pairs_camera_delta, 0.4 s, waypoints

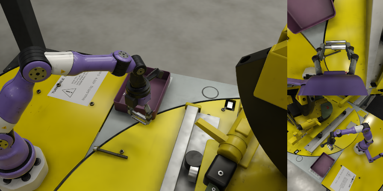R -13 61 948, 2 67 75, 80 44 -41, 55. Camera 850, -2 -66 -75

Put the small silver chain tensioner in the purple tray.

position x=-11 y=-64 z=+61 rotation rx=+0.2 ry=-10.0 rz=-11.4 grip=-10
